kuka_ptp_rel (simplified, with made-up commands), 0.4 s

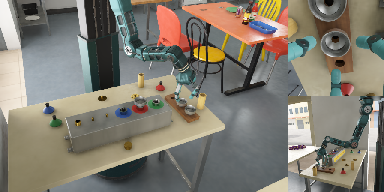R joints -7 15 95 19 -74 151, 513 86 89, 0 0 -100, -81 -59 0, 70, tips 0 -43 152, 38 22 152, -38 22 152. Torso joints 752. Base. Camera 1113 -775 831, -58 56 -59, 68 74 3

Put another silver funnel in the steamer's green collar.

PTP_REL {A1 -0.06, A2 -0.78, A3 -5.20, A4 0.65, A5 5.67, A6 -2.05}
GRIP(61.7)
SET_thumb({thumb_x 0.0, thumb_y 2.4, thumb_z 0.0})
SET_index({index_x -1.4, index_y -1.3, index_z 0.0})
SET_middle({middle_x 1.6, middle_y 0.1, middle_z 0.0})
